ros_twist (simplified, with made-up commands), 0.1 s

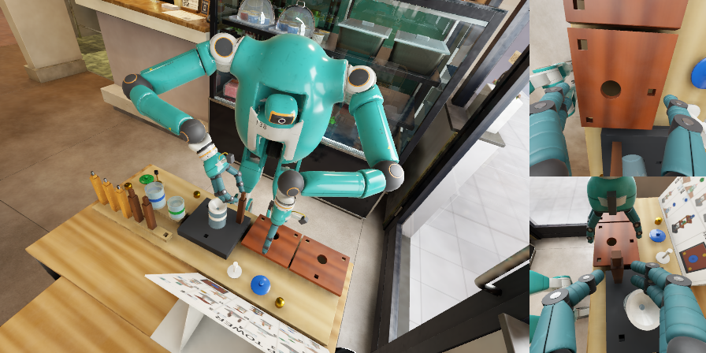R 396 -44 171, 15 69 -71, 98 -20 2, 37, tips 0 -28 145, 12 26 146, -12 26 147. L 421 109 71, -1 -1 -100, 98 -19 -1, 126, tips 0 75 145, 12 -74 146, -12 -74 146. Base. Camera 923 95 751, -74 -9 -67, -25 96 15

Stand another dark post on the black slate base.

right_twist: {linear: {x: 0.038, y: -0.067, z: 0.094}, angular: {x: 0.00, y: 0.00, z: 0.00}}
right_gripper: {position: 0.050}
right_thumb: {thumb_x: 0.000, thumb_y: 0.000, thumb_z: 0.000}
right_index: {index_x: 0.000, index_y: 0.000, index_z: 0.000}
right_middle: {middle_x: 0.000, middle_y: 0.000, middle_z: 0.000}
left_twist: {linear: {x: 0.000, y: 0.000, z: 0.000}, angular: {x: 0.00, y: 0.00, z: 0.00}}
left_gripper: {position: 0.126}
left_thumb: {thumb_x: 0.000, thumb_y: 0.000, thumb_z: 0.000}
left_index: {index_x: 0.000, index_y: 0.000, index_z: 0.000}
left_middle: {middle_x: 0.000, middle_y: 0.000, middle_z: 0.000}
cmd_vel: {linear: {x: 0.000, y: 0.000}, angular: {z: 0.00}}
